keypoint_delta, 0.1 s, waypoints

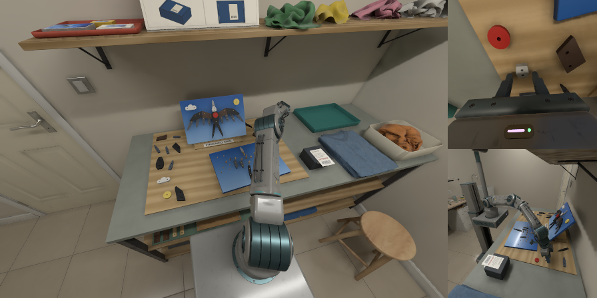R 320 680 827, -7 94 33, -98 -1 -18, 42. Base. Head -14 47. Camera 1543, 0 73 68, 100 0 0

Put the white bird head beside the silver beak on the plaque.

R500508501500500498500500498 B500500500 E500500
